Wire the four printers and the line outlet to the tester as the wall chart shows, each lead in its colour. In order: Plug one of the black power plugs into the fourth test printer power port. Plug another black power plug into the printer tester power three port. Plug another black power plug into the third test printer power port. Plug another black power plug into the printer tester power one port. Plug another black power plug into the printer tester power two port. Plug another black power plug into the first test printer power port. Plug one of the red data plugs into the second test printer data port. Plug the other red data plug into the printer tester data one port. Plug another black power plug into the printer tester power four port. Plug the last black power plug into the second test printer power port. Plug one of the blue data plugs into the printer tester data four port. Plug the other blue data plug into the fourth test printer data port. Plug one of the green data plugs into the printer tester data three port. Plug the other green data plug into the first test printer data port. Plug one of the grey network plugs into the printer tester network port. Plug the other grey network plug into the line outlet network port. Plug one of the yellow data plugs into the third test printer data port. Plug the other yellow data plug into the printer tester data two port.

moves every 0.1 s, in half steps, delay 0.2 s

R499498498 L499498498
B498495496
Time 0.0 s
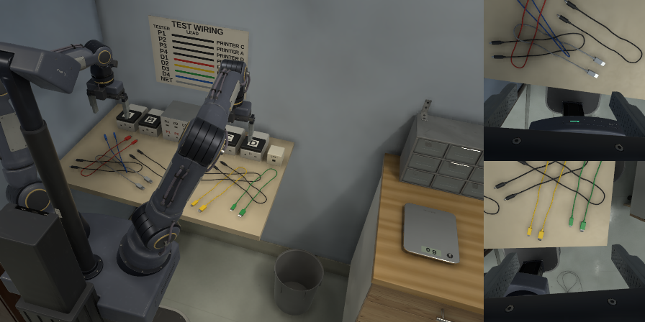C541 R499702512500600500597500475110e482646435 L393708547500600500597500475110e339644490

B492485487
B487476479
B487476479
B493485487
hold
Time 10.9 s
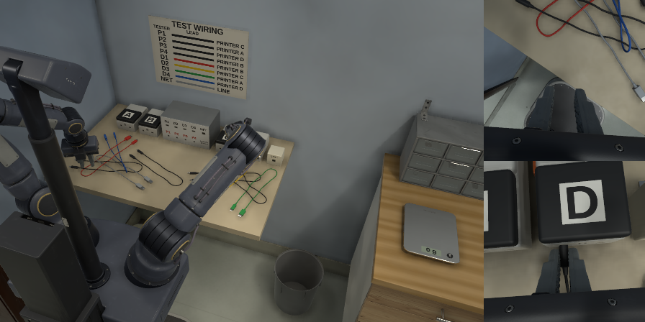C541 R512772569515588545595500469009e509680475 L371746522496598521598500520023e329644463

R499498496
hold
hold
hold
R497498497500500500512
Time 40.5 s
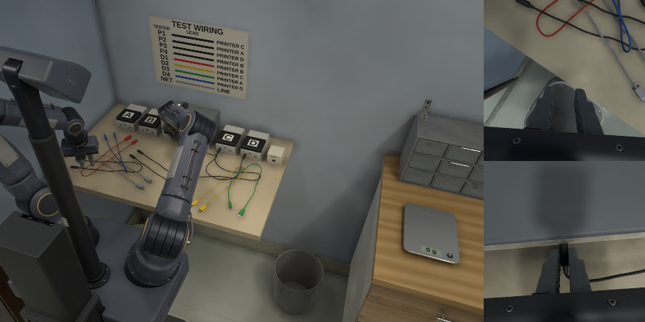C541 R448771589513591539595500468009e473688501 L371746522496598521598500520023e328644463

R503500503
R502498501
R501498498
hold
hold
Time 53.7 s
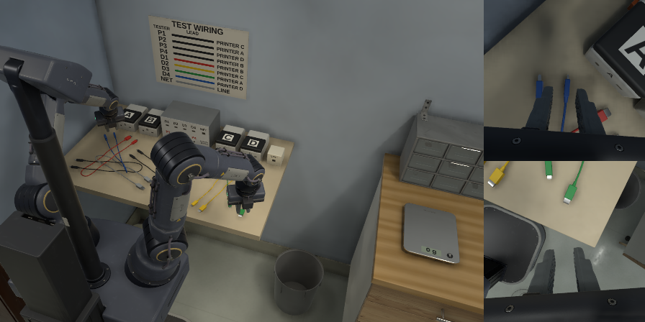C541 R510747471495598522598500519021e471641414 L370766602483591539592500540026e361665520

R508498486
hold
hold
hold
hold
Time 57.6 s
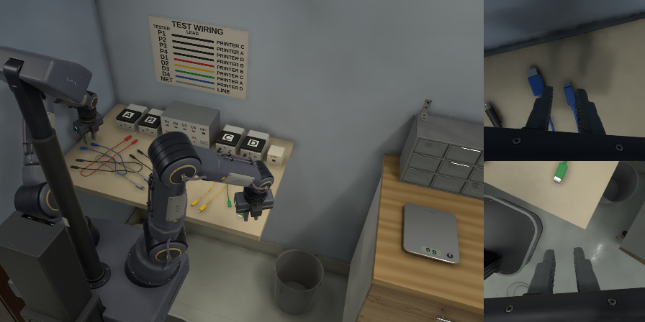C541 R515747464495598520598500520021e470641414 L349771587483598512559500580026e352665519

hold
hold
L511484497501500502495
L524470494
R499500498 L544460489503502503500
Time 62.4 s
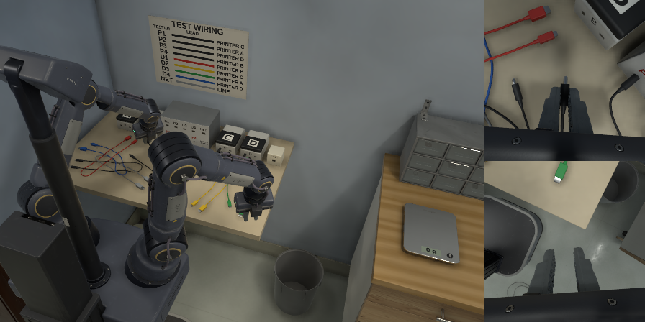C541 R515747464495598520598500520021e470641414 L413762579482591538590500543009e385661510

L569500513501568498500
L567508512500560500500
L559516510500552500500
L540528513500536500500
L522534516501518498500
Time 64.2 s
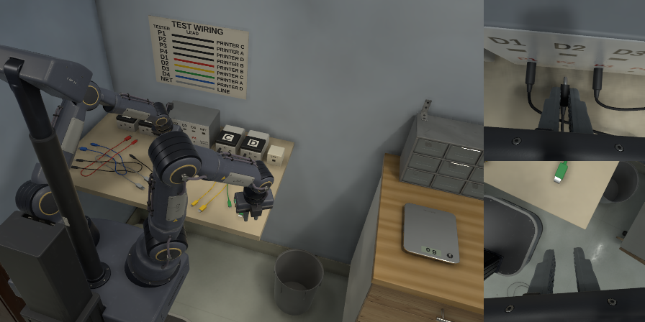C541 R515747464495598520598500520021e470641414 L437771587513591540595500469009e382672521

L500498516
L501500513
L503498511
L502498515
L504498518502500501500
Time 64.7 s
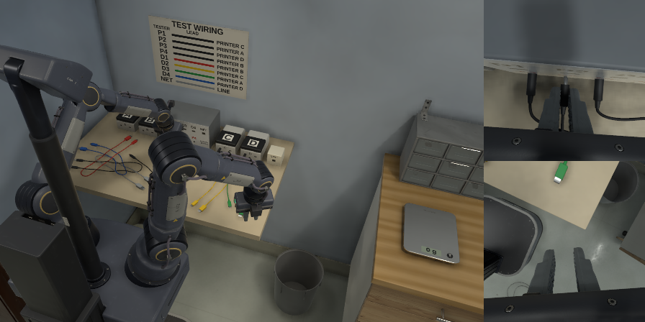C541 R515747464495598520598500520021e470641414 L438771590513592537595500469009e381675524

L503498519
L503498519
L503498519
L500496508
L497498503
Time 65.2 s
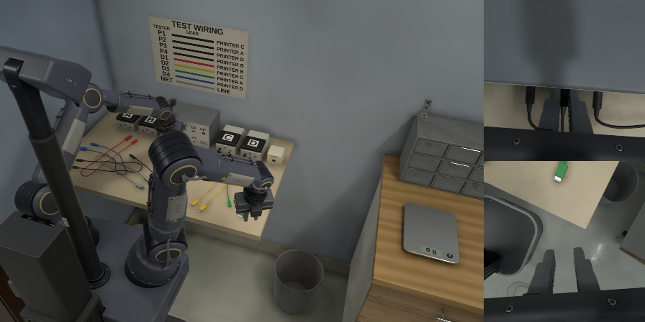C541 R515747464495598520598500520021e470641414 L439771593512592536595500469009e382677525

L496496501
L496496499
hold
L496496499
hold
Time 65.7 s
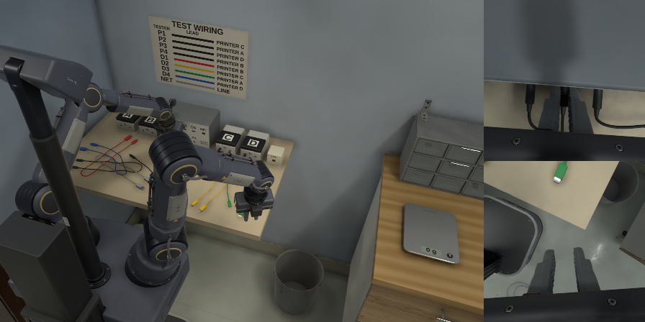C541 R515747464495598520598500520021e470641414 L439771593512592537595500469009e382677525

hold
L496496499500498500513
hold
hold
hold
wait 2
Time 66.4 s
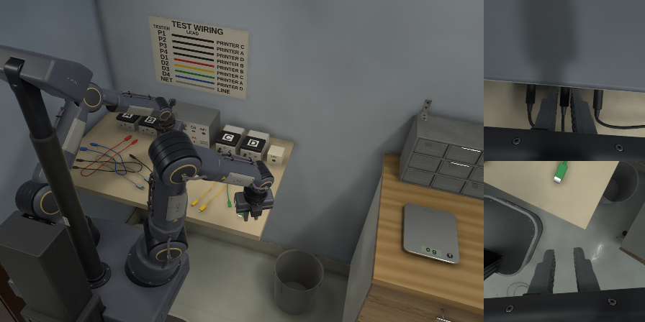C541 R515747464495598520598500520021e470641414 L438770593512592537595500469021e382676525

L498492493
L494474486
L478460475500492500500
L452456464502478501500
L432466459502458501500e485446455
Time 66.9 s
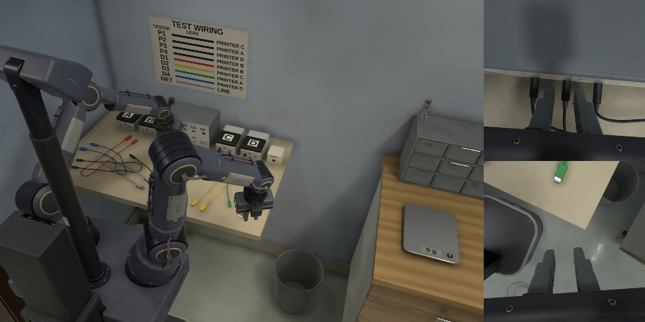C541 R515747464495598520598500520021e470641414 L438768591512592537595500469022e381674524

L420478458502436499500
L414490458502424501500
L417494461502422501500
L421500462502422501500
L426504465502428501500
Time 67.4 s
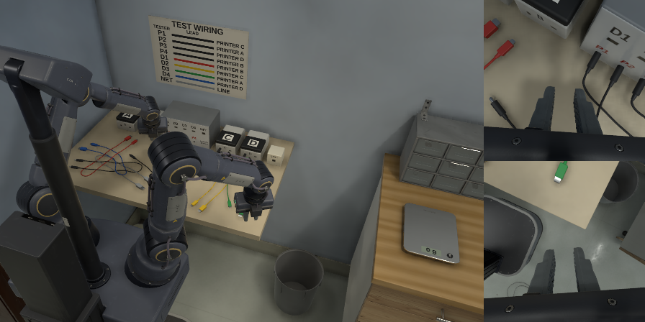C541 R515747464495598520598500520021e469641414 L418761580492591540598500521022e379661512

L428508466499436502500
L436512468499450502500
L449518474500464500500
L464520482500476500500
L478516490499488502500
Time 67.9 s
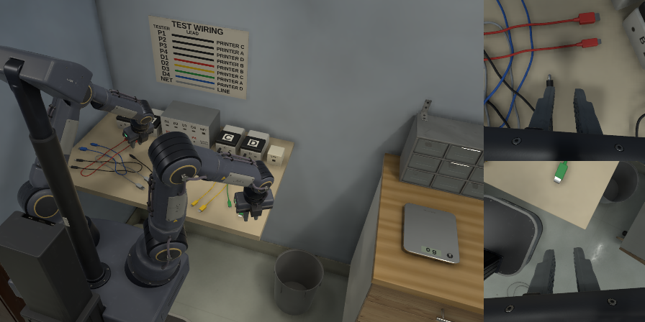C541 R515747464495598520598500520021e470641414 L400763571470591530570500571022e383658506

L491508495
L497502497
hold
hold
L499514498
L501532496500498500500
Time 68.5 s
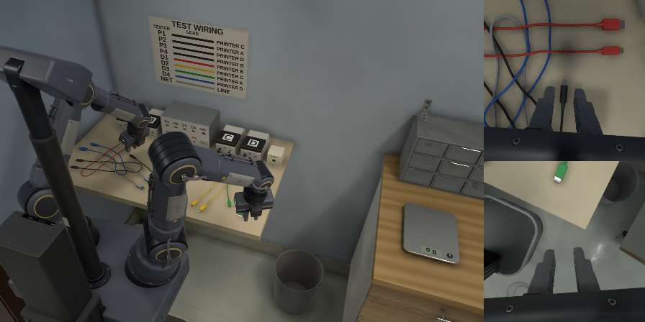C541 R515747464495598520598500520021e470641414 L396766569467591527564500577022e384658506

L501540498e514520518
L501538498
L499530498
L499520498
hold
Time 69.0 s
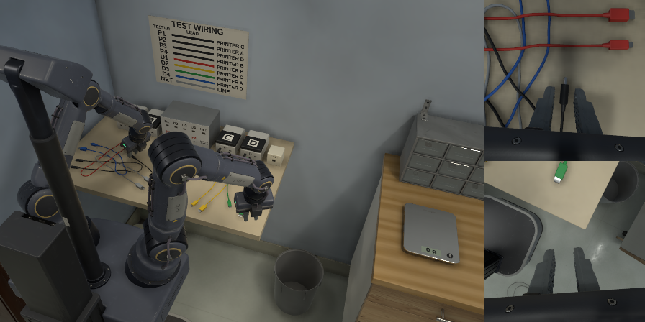C541 R515747464495598520598500520021e470641414 L396773569467591527564500577022e387662510

L498502499
L498500499501500498478
hold
hold
hold
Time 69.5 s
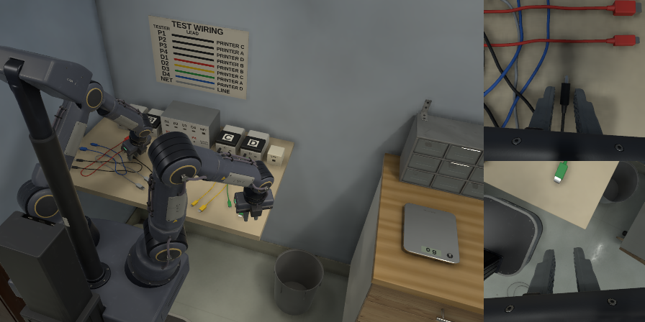C541 R515747464495598520598500520021e470641414 L397776569467591527564500577022e388664511

hold
hold
hold
hold
L498484499
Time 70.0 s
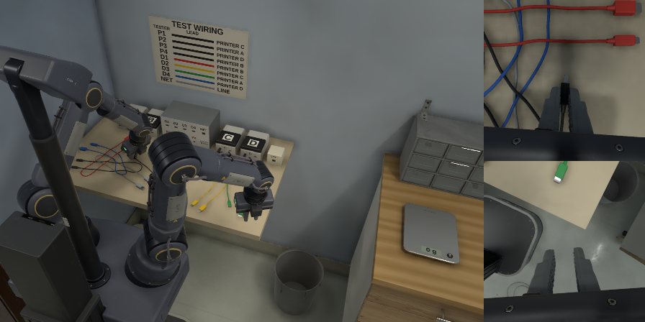C541 R515747464495598520598500520021e470641414 L397776569468591527564500577009e388664511

L496464501502502501500
L491442510502516501500
L483430524500532500500
L467436547498550499500
L451456565500564500500
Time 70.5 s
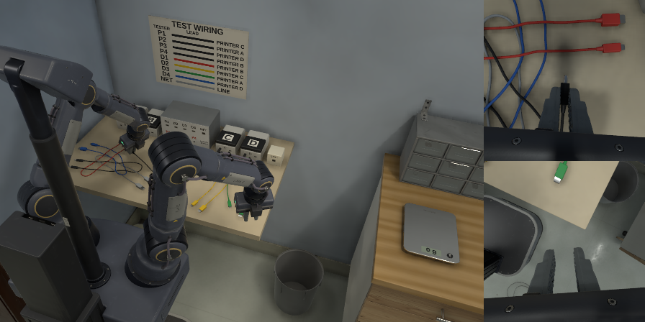C541 R515747464495598520598500520021e469641414 L395767571470590530570499571009e384660508

L444476576500572500500
L444488578500574500500
L444498578502576501500
L447504573502572501500
L451518567500562500500
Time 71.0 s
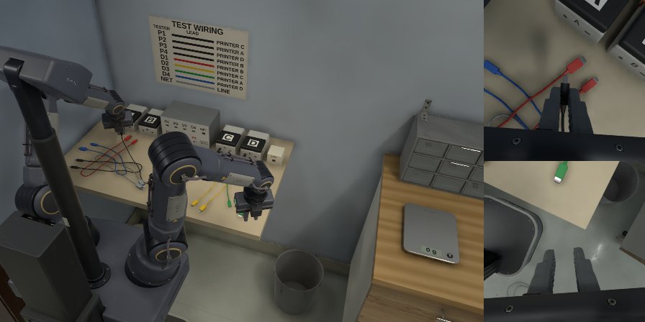C541 R515747464495598520598500520021e470641414 L384759588490591541597500524009e361657510

L457532559500552500500
L474540543502534501500
L490542530502520501500
L501534519
L503526513
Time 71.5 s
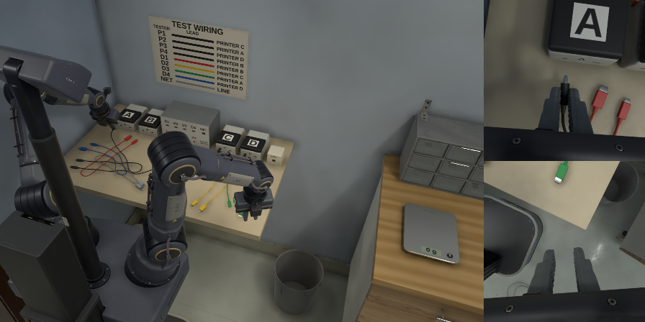C541 R515747464495598520598500520021e470641414 L372767606512591541596500471009e340669520

L502512507500500500500
hold
hold
hold
hold
hold
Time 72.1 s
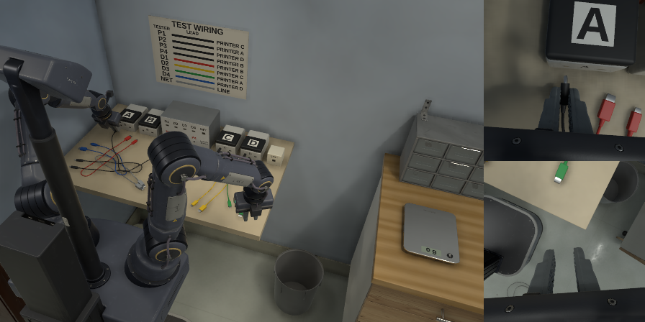C541 R515747464495598520598500520021e469641414 L373771608513591540595500469009e340675525

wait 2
L502500507502500499500
L504502516
L504502516502500499500
L503498511
L503496511
L506498516
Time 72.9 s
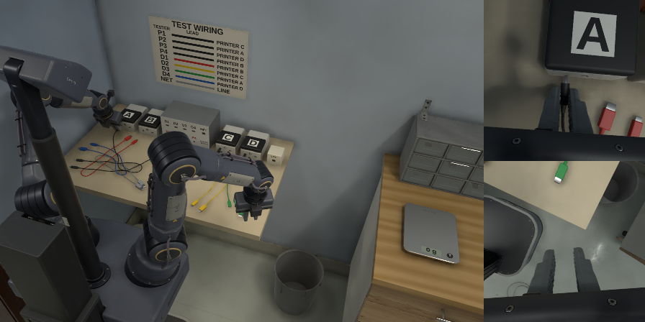C541 R515747464495598520598500520021e469641414 L373772611514590541595500469009e340676526

L506498516
L507498519
L507496521
L507496521
L506496516
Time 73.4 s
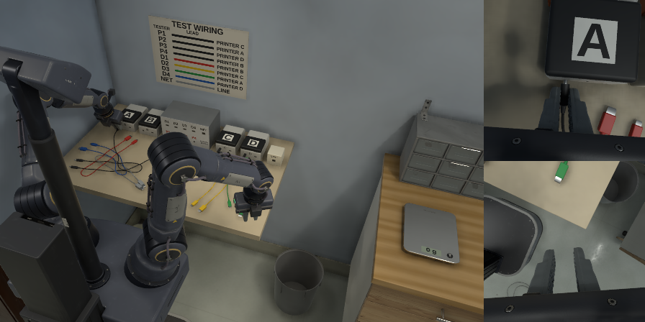C541 R515747464495598520598500520021e470641414 L374772613513591540595500469009e341679527

L503496511
L502496507
L503496505
L503496505
hold
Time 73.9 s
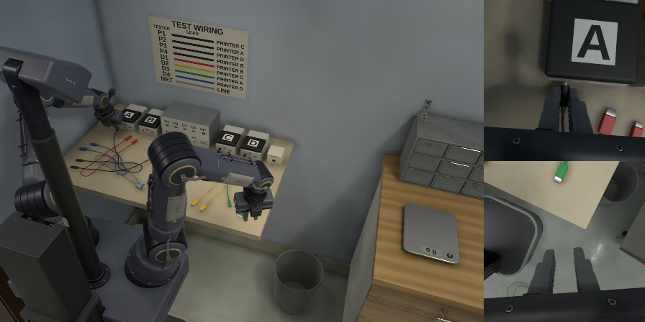C541 R515747464495598520598500520021e470641414 L374772613513591540595500469009e341678527

hold
L501496502502502501500
L500496500502504501500
L501496498
hold
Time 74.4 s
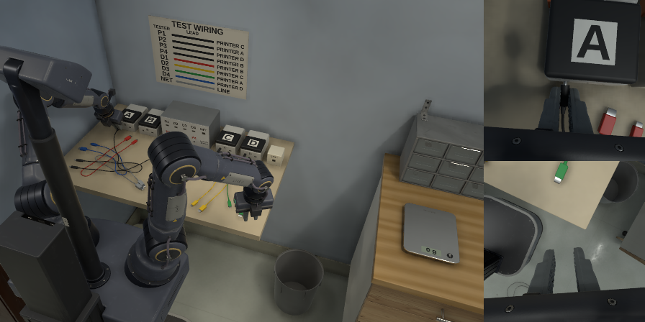C541 R515747464495598520598500520021e470641414 L374772613513591540595500469009e341678527

L503496505
L504496509
L506496516
L507498521
L508498525
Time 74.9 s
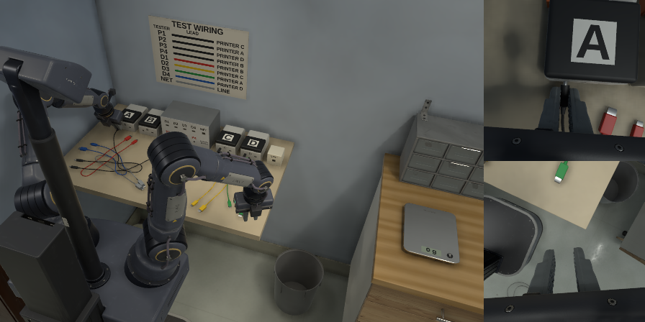C541 R515747464495598520598500520021e469641414 L374772613513591540595500468009e341679527

L508498525
L505498518
L503496511
L502496509
L502496507
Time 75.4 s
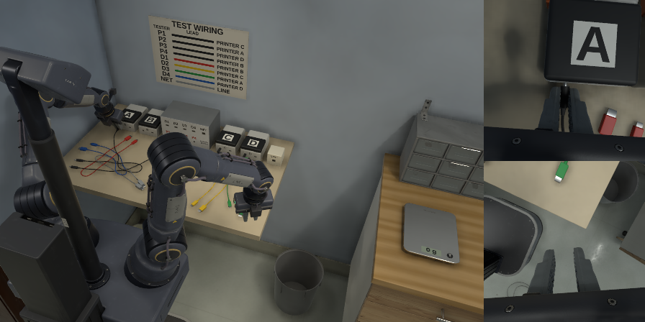C541 R515747464495598520598500520021e470641414 L374772613513591539595500468009e342680528

hold
hold
L501496502
L500494500502502499510
L501494498502500499509
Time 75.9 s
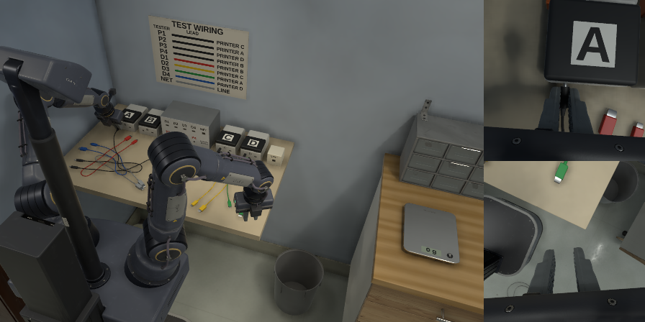C541 R515747464495598520598500520021e470641414 L374772614513591540595500468009e341679528

hold
hold
hold
hold
hold
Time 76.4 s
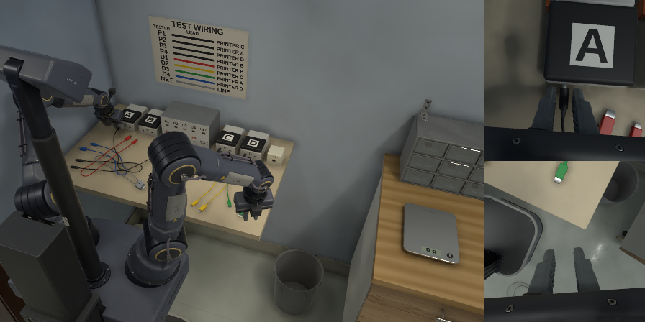C541 R515747464495598520598500520021e469641414 L374772614514590541595500468018e341678527

L497498497
L497496495498498501500
hold
L501498496500498500500
hold
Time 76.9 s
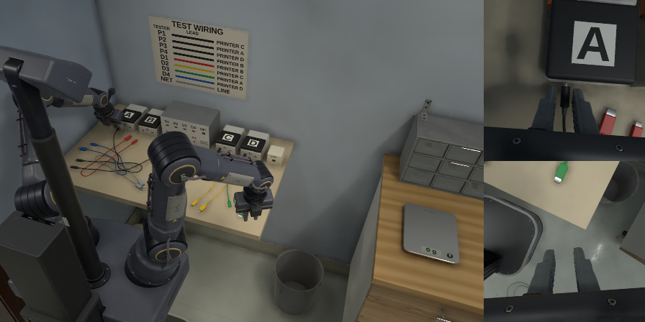C541 R515747464495598520598500520021e469641414 L374771613513591540595500468018e341678527

hold
L499500496
L498500493500500500482e492502500
hold
hold
L501500498
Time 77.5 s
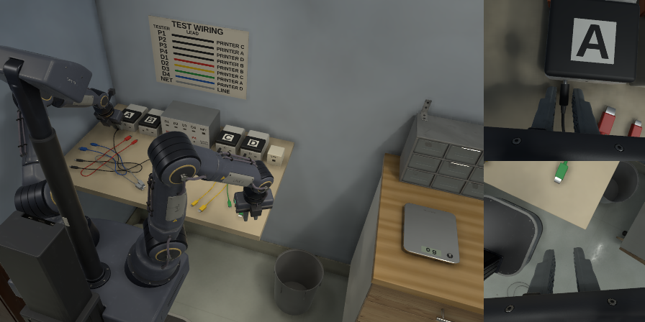C541 R515747464495598520598500520021e469641414 L374772612513591540595500469018e341678527

hold
hold
hold
L499498498495502503500
L499496498489502503500
L501496498491500502500
